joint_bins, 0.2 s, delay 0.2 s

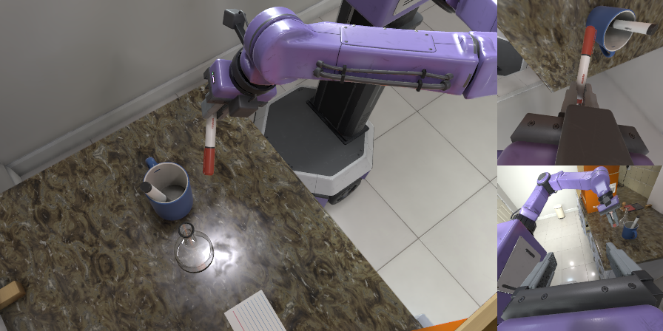R joints 134 78 79 128 138 64 -55, 352 -100 346, 5 91 -42, 100 -6 -2, 94. L joints 127 55 61 103 96 71 -93, 552 183 168, 29 -37 -88, 85 -34 41, 15. Torso joints 751. Camera 745 528 754, -27 -35 -90, -82 58 3

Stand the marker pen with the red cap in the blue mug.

128 128 128 128 128 128 128 255 122 130 135 116 143 122 136 3 128
